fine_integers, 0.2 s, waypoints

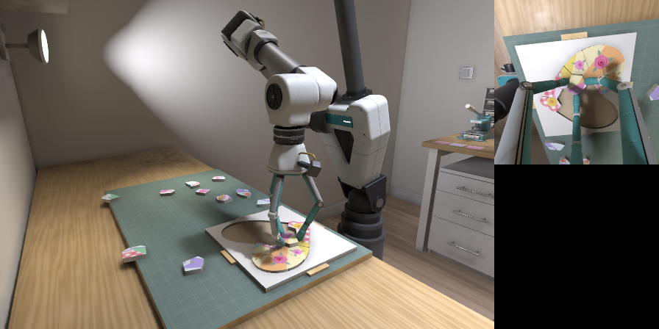R 460 225 842, 1 0 -100, 87 -49 1, 34, tips 0 -23 200, 21 12 199, -20 12 199. Base. Camera 770 706 1169, -40 -87 -28, -90 43 -3
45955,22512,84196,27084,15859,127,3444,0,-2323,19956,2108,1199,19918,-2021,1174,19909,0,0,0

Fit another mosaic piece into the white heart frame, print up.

45981,22522,84243,27091,15858,129,3356,0,-2423,19956,2209,1199,19917,-2021,1274,19909,0,2,1
